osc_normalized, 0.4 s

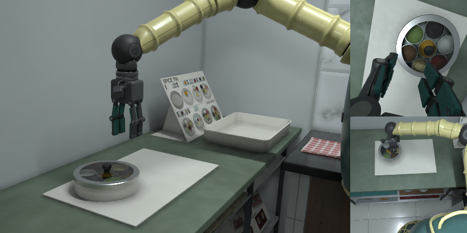R 768 145 193, -1 0 -100, 100 -10 -1, 50. Base. Camera 207 1082 498, 39 -89 -23, -91 -41 4

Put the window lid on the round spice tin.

done
